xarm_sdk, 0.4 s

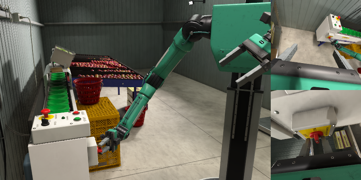R 419 -606 719, 100 2 1, 1 0 -100, 33. L 540 -24 1180, 23 -74 -63, -81 -51 30, 110. Camera 1273 37 1316, -85 -45 -27, -46 89 -1
right.set_servo_cartesian([418.9, -606.3, 719.2, -89.4, 0.3, -89.1])
right.set_gripper_position(257)
left.set_servo_cartesian([539.6, -24.2, 1180.2, 155.0, -45.6, -39.3])
left.set_gripper_position(850)

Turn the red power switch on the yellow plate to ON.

right.set_servo_cartesian([394.7, -598.4, 717.3, -88.9, 0.7, -89.7])
right.set_gripper_position(617)
left.set_servo_cartesian([540.1, -24.4, 1179.7, 155.0, -45.6, -39.3])
